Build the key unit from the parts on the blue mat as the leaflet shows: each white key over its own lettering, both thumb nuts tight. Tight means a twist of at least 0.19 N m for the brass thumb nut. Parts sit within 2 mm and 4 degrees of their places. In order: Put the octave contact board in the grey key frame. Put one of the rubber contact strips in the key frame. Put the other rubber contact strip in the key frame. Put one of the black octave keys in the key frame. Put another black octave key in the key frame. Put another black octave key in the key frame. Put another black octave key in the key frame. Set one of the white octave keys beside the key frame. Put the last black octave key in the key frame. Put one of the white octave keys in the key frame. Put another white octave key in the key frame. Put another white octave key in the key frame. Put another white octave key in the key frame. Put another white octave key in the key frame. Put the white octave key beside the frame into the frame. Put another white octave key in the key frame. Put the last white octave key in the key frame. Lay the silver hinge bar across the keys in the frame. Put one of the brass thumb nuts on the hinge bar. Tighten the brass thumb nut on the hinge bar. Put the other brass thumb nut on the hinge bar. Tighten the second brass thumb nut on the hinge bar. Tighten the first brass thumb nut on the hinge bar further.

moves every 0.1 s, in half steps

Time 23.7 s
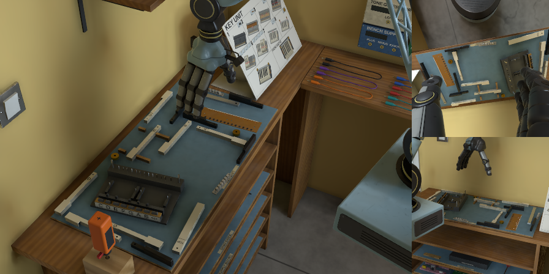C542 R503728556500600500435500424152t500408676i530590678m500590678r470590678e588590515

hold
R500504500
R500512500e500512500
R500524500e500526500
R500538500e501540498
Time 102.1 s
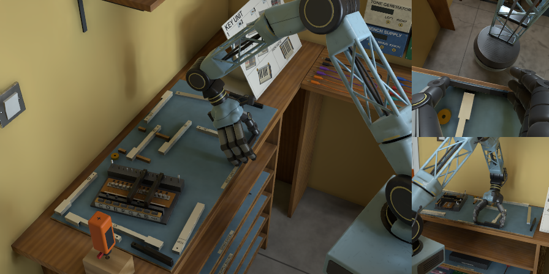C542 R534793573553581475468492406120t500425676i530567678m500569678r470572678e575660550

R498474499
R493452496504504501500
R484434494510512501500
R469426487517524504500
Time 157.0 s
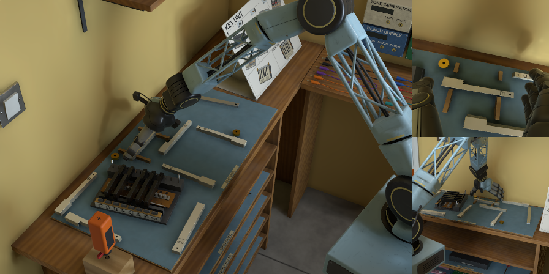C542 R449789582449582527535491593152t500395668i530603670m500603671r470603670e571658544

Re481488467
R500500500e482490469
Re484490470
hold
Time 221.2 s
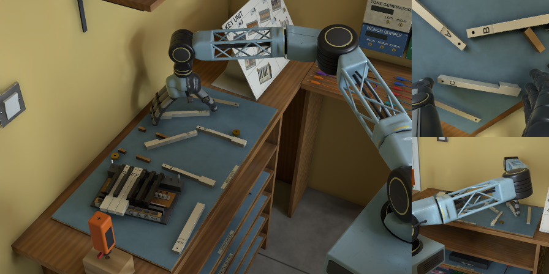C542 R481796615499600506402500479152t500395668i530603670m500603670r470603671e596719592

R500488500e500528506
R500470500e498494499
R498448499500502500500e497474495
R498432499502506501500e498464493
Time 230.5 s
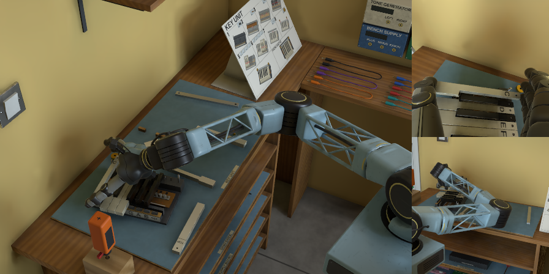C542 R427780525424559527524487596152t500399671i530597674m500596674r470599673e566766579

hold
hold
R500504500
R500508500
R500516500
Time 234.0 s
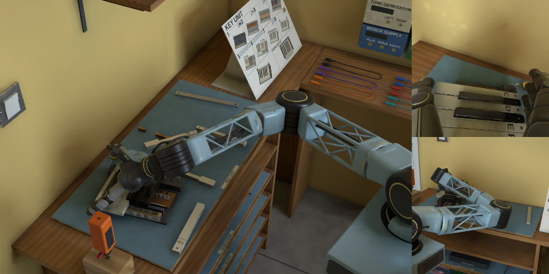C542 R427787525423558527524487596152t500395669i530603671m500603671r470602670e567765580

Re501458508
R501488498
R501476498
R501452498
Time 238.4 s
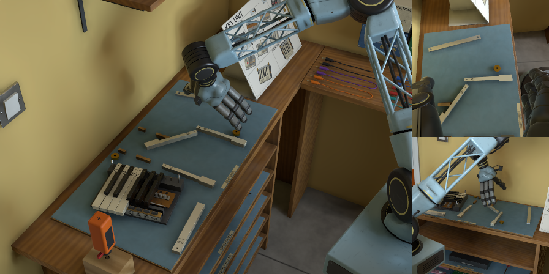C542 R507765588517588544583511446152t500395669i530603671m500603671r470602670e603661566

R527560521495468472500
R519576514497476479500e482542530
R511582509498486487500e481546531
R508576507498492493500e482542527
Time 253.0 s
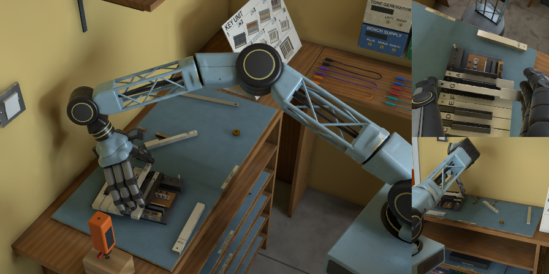C542 R454780519548586484483492402152t500401672i530595675m500594676r470600673e534699540

R497502503498500496500
R497506503
R500508500
R500514500
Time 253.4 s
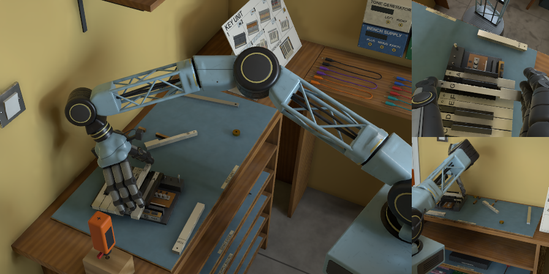C542 R453781519550585484483491402152t500401672i530595675m500594676r470600673e533701539

R500522500
R500528500
R500526500
R500518500
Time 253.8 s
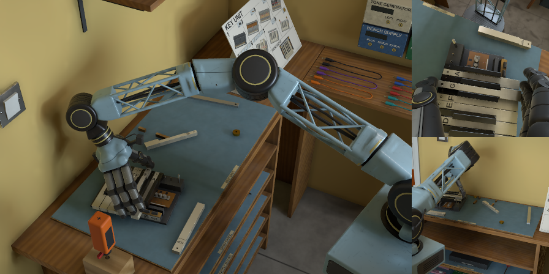C542 R453786519550585484483491402152t500401672i530595675m500594676r470600673e532703539

R500512500
R502506501
hold
hold
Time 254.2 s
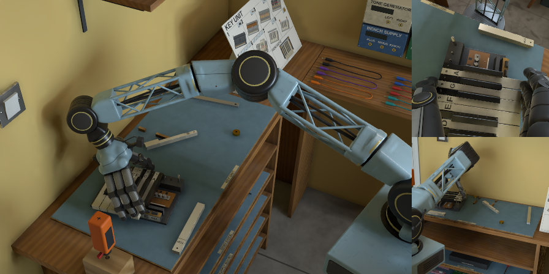C542 R454788519550585484483491402152t500401672i530595675m500594676r470600673e532704540

hold
Rt500503501r500494502
Rt500501501r500498501
Rt500499500r500501500
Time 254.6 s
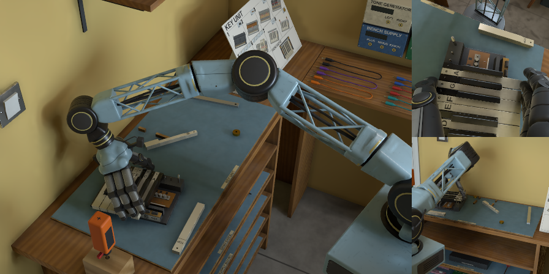C542 R454788519550585484483491402152t500401672i530595675m500594676r470601673e532704540

Rt500499500i500501500m500501500r500501500
Rt500499499i500502499m500502499
Rr500501499
Rt500497497i500504497m500504497r500503497
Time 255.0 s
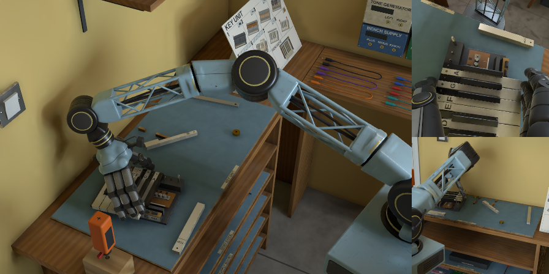C542 R454787519550585484483491402152t500399671i530597675m500596675r470602672e532704540

Rt500495496i500506496m500507495r500505496
Rt500496497r500502497
Rr500500499
Ri500502499m500502499r500498501
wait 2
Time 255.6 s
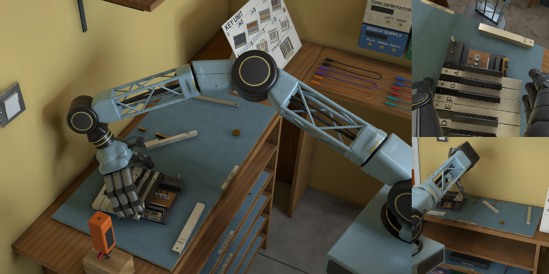C542 R454788519550585484483491402152t500395668i530603671m500603671r470604670e532704540

R500490500
R500480500
R502468507500502500500
R506464518500506500500
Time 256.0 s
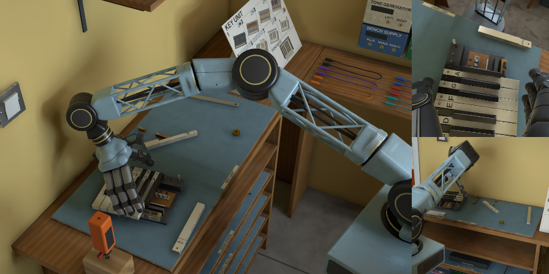C542 R454784520550585483482491402152t500395668i530603671m500603671r470603670e532702539

R515466547502516501500e531482532
R525476575500528503500
R533488605499540504500
R537496622499546504500
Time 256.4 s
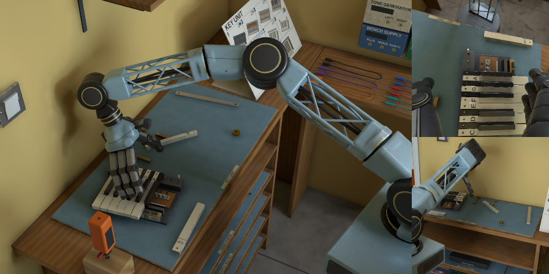C542 R458779533545586476466491406152t500395668i530603671m500603671r470603670e541698548

R541498630499550502500
R543500633496550499500e569506573
R543506633494550498500e563520571
R542514632494550495500e556532564
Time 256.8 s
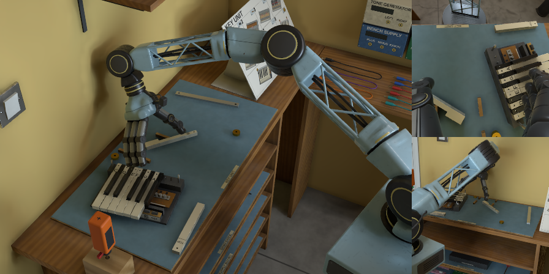C542 R466779559534585460436490424152t500395668i530603671m500603671r470603670e554699563

R538528621494546495500
R533538605494540495500
R525538578494528495500
R516528548497518495500
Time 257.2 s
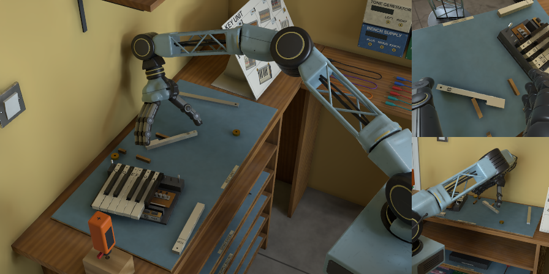C542 R473786580524582448417490445152t500395668i530603671m500603671r470603670e561707572

R506516521
hold
R500500500
hold
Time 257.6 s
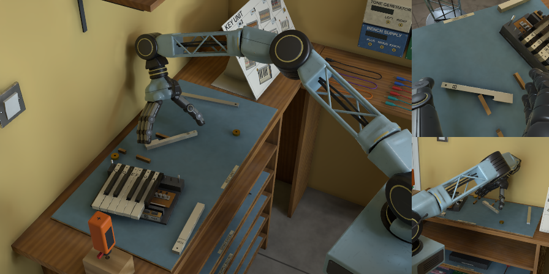C542 R473788582523582447415491448152t500395668i530603671m500603671r470603670e561709573

hold
R500506500
R500516500
R500528500500502500500
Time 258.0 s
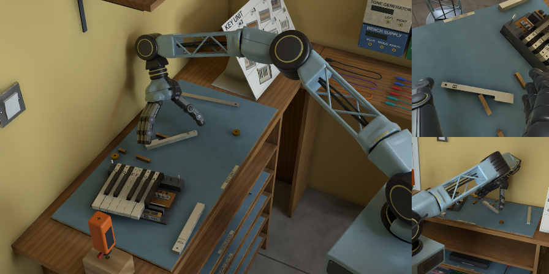C542 R473789582523582448415491448152t500395668i530603671m500603671r470603670e561710573

R500534500
R500530500
R500522500
R500512500
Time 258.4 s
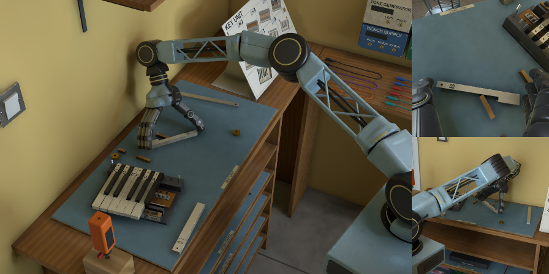C542 R473794583523582447415491449152t500395668i530603671m500603671r470603670e561712573

hold
hold
hold
Rt500501501i500496503m500496502r500496503
Rt500503503i500494504m500495504r500494504
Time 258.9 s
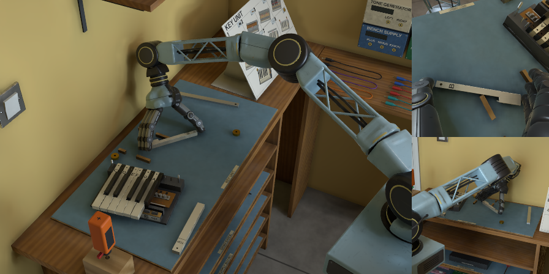C542 R473795583523582447415491449152t500395668i530602671m500602671r470603671e561712573

Ri500494504r500494504
Rt500505504i500495503m500496503r500495503
Rt500504502i500498501m500498500r500498501
Rt500506503i500498501m500498500r500497501
Rt500504502i500499500
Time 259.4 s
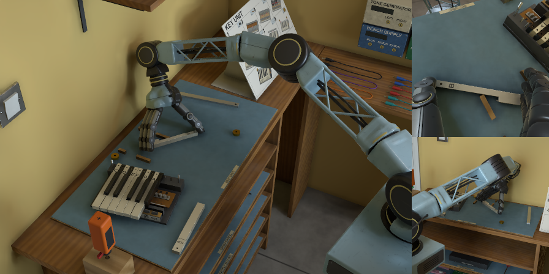C542 R473795583523582447415491449152t500399671i530596675m500596674r470599673e561712573

Rr500496502
Rt500504502r500495502
Ri500499501m500499501r500494503
Rt500505502
R500498500
R500488500i500499500
R501474496502498501500t500504502
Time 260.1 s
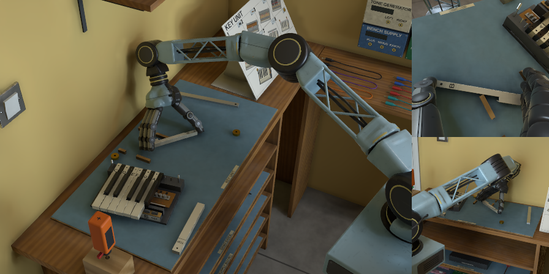C542 R473794583523582447415491448152t500400671i530594676m500595675r470599673e561712573

R500452482502494501500
R496434462503486503500e505456488
R491426431503476503500
R490434404505466504500
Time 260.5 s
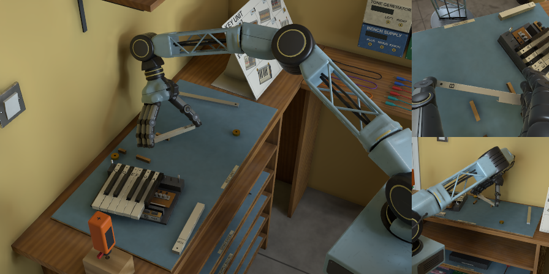C542 R472782573527583452422490438152t500400671i530594676m500595675r470599673e561704571

R489452382503460503500
R487472372504454501500
R485490368503452500500
R484496366501452498500e454486449
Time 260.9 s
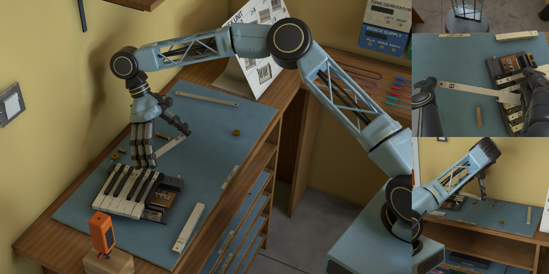C542 R470777548539585465445492417152t500400671i530594676m500595675r470599673e556693562

R486500369498454496500t500503501r500493503
R487502372497454495500
R487506380497458495500
R490512396497464495500
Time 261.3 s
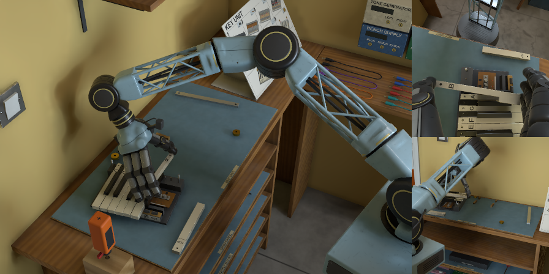C542 R467777523551583478473492404152t500399670i530594676m500595675r470598674e545693551

R492516427497476495500
R495514454498484496500
R499506480
R501502493497498500500
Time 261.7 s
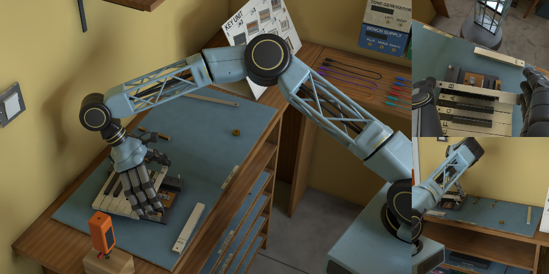C542 R466780515555582483482491402152t500399670i530594676m500595675r470598674e539695544

R500500500
hold
hold
R500502500502500501500
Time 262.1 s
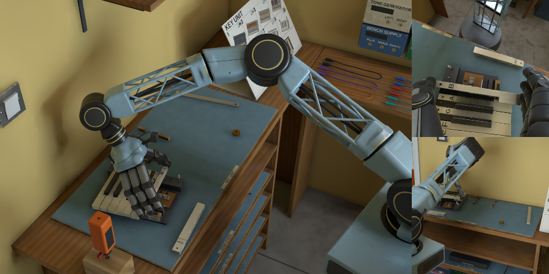C542 R466780515555582482482490402152t500399670i530594676m500595675r470598674e539695545

R499504502500500503500
R500506500
R502510501
R500516500e499512507
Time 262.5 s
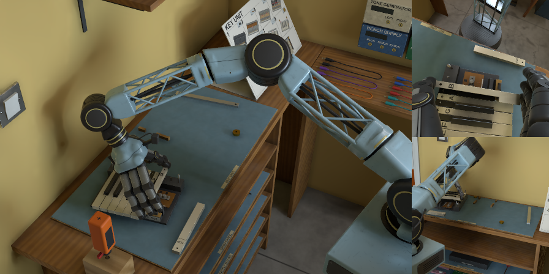C542 R466782515554582482482490402152t500399670i530594676m500595675r470598674e540695545

R500522500e496516507
R500526500
R501526498
R500520500
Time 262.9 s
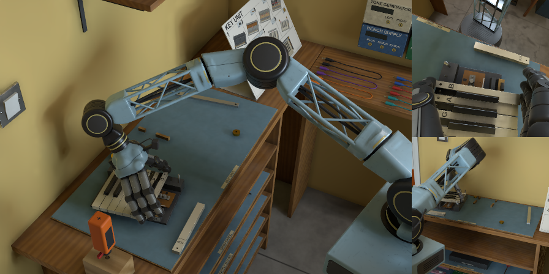C542 R466786515554582482482490402152t500399670i530594676m500595675r470598674e539698546

R500512500
R500506500
hold
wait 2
Rt500503502r500495502
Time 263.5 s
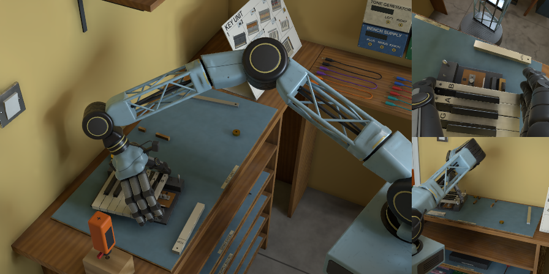C542 R466788515554582482482490402152t500399670i530594676m500595675r470598674e539699546

Rt500501501r500498501
Rt500500499r500501500
Rt500500499i500501499m500501499r500501499
Rt500499499i500502499m500502499r500501499
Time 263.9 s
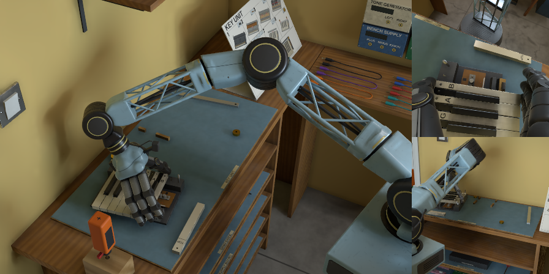C542 R466788515554582482482490402152t500399670i530594676m500595675r470600673e539699546

Rt500498499r500501499
Rt500497498i500503498m500503498r500502498
Rt500498499i500504498m500503498r500503498
Rt500498499i500506496m500505497
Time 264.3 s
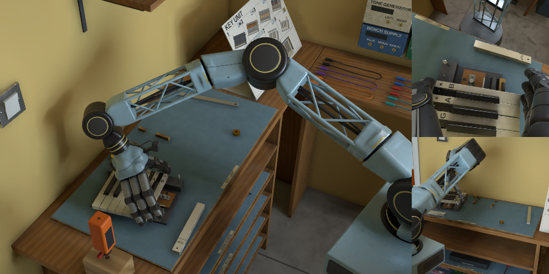C542 R466788515554582482482490402152t500397669i530596674m500597674r470601672e539699546

Ri500506497
Rm500504498
hold
R502494501i500501499
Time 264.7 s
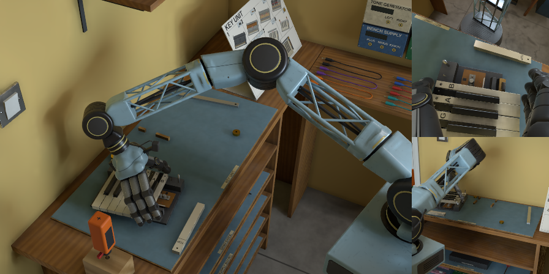C542 R466788515554582482482490402152t500395668i530602671m500602671r470603671e539699546

R502482501
R500468500
R500456500
R501456498499498502500
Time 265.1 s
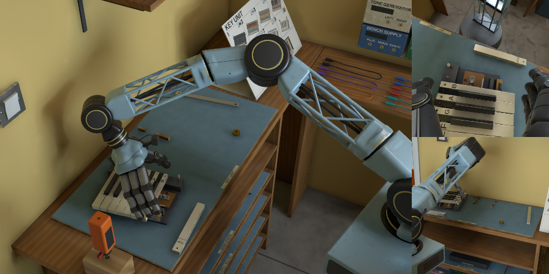C542 R466782515554582482482490402152t500395668i530603670m500603671r470603671e540696546

R501466498497494503500
R504480495495488509500
R507492492493478515500e522486517
R512496489487464524500
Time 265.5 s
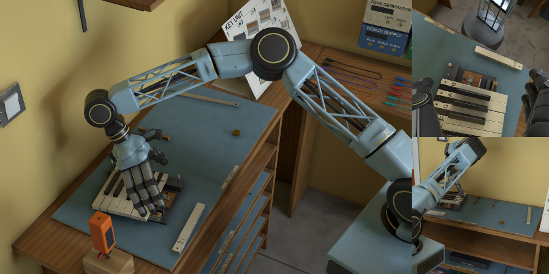C542 R467778514549586484494485401152t500395668i530603670m500603671r470603671e543692547

R516498488482452530500
R517496483481438537500
R523496480482424542500e564468545
R524498476485412545500e569472549
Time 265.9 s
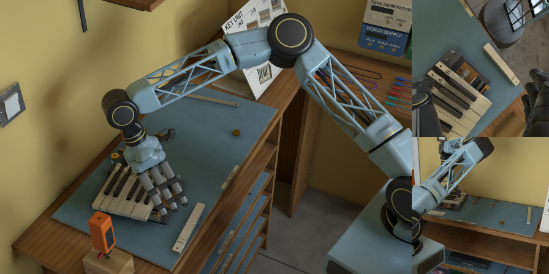C542 R470778510531595492544478413152t500395668i530603670m500603671r470603671e553686554

R527498475489406546500e573474550
R527496475495404543500e571474543
R528498474501404541500e568480541
R528498474510402538500e562484535
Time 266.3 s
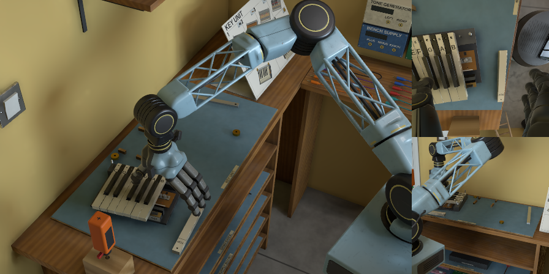C542 R475778506503600502592498462152t500395668i530603670m500603671r470603671e566681562

R528500474517402536500e557482529
R528498474524402534500e552478519
R527500475529404531500e548476512
R528502474537406527500e539472504
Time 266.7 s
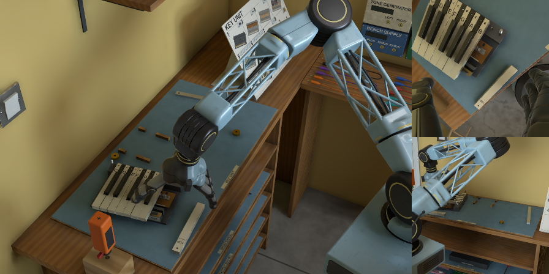C542 R479777501479597512596518522152t500395668i530603670m500603671r470603671e577677567

R528502474544408525500e529468494
R526502473550412522500e522462484
R524502476550420519500e515460476
R521506479548432515500e504464471
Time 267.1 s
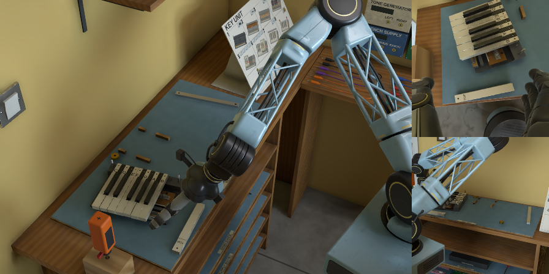C542 R484778496451585522555511583152t500395668i530603670m500603671r470603671e582670564

R519512484545446512500e492474472
R515524486536458510500e478490476
R509542489528470508500e466496475
R508546494517482504500e464494471
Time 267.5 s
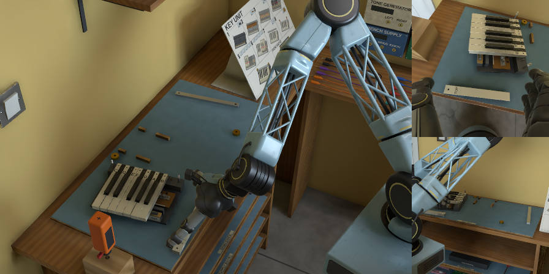C542 R486784494439575525529491595152t500395668i530603670m500603671r470603671e578667559

R504540495509492502500e468494472
R501524498504498501500e482494481
hold
R502502501
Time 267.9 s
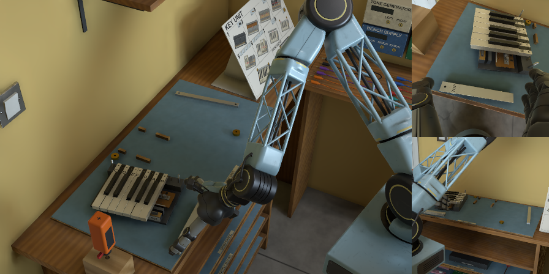C542 R486788493438574526527489596152t500395668i530603670m500603671r470603671e574666555

hold
hold
R500508500498500499500e495496493
R500516500e491490486
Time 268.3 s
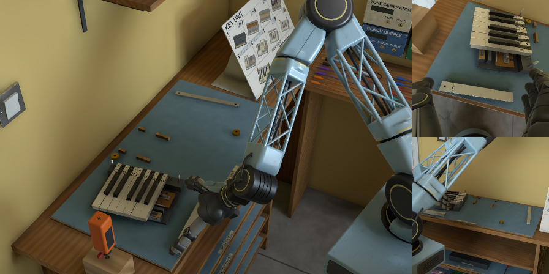C542 R487789493439575526528489596152t500395668i530603670m500603671r470603671e574665555

R500526500e484490478
R502530501e481502486
R500528500
R500522500
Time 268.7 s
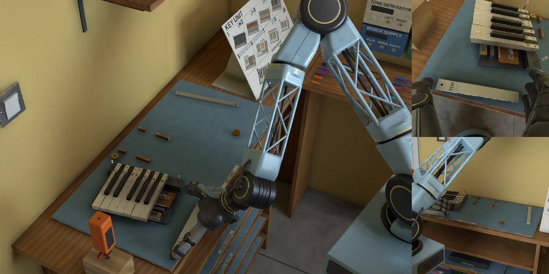C542 R486794494439575526527489596152t500395668i530603670m500603671r470603671e570666552

R500512500
hold
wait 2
Rt500499500i500499501m500497502r500498501
Rt500503502i500495503m500493504r500494504
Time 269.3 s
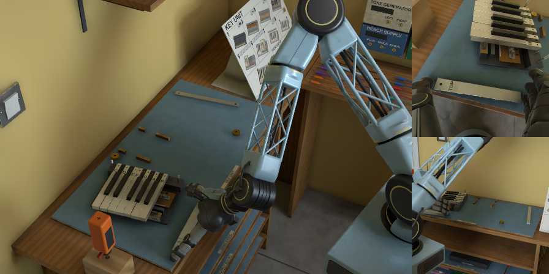C542 R487795493439575526527489596152t500394668i530603671m500602672r470602671e569667552

Rt500504503
Rt500505503i500495503m500495503r500495503
Rt500504503i500496503r500496502
Rt500501501i500501500m500500499r500498501
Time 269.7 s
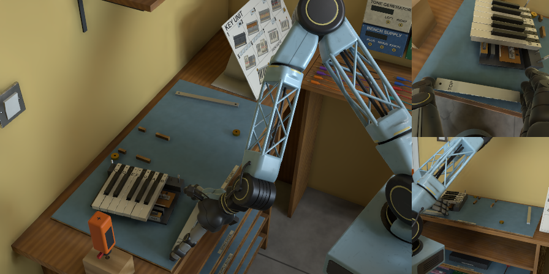C542 R487795493439575526527489596152t500397670i530597674m500596675r470598674e569667552

Rt500503501i500501499m500499500r500497501
Rt500503501
Rt500505503i500498501m500498502r500495503
hold
hold
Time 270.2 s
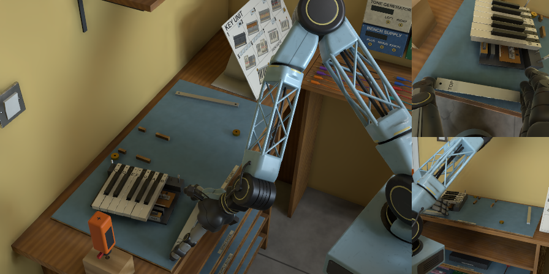C542 R487795493439575526527489596152t500398670i530596675m500594676r470598674e569667552

hold
R500490500t500504502m500499500
R500476500
R499452502496504499500e538462490
R497434503491508498500e555450489
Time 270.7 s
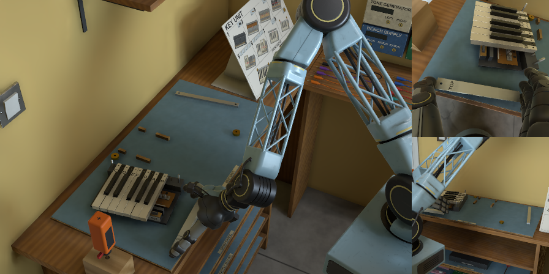C542 R487791493439575526528490595152t500398671i530596675m500593676r470598674e572662551

R495422509483518496500e569444488
R492424509475528492500e567450490
R488436511465540488500e555470500
R484454515459550486500e535492512
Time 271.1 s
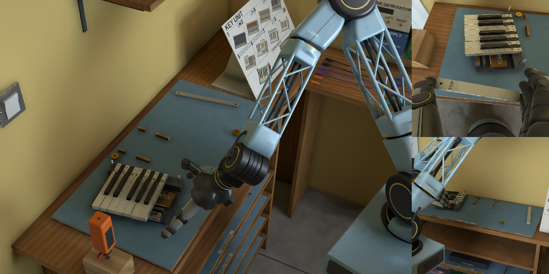C542 R485776495447582524545503589152t500399671i530596675m500593676r470598674e585653549

R483474520452564482500e510514522
R480490523450574478500e489532531
R478498523453584475500e471540528
R479500524457588470500e459542520
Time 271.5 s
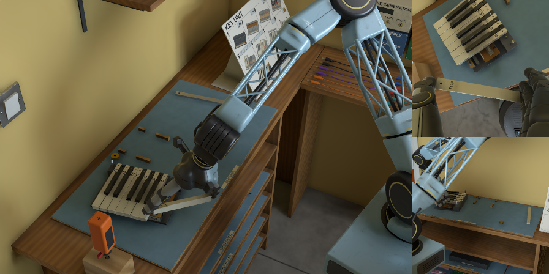C542 R482773499469594516583519553152t500399671i530596675m500593676r470598674e584658554

R478500523464592469500t500503501r500493503e451538508
R479500524471594467500e446536501
R479502524479596463500
R479500524484594460500
